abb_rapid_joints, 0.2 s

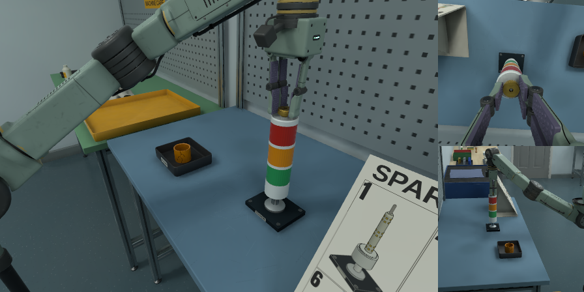R joints -24 119 78 54 71 115 122, 797 -75 263, 0 0 -100, -34 94 0, 26. Torso joints 602. Base. Camera 536 -465 429, 27 83 -49, 95 -32 -2
MoveAbsJ [-23.9,119.4,78.4,54.0,70.7,115.5,122.4], vmax, fine, tool0;
g_MoveTo 26.1;
Set_torso [602.3];
Set_base [0.0,0.0,0.0];

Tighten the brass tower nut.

MoveAbsJ [-24.3,119.0,77.3,54.8,71.7,115.6,151.5], vmax, fine, tool0;
g_MoveTo 19.9;
Set_base [-0.1,0.0,0.0];
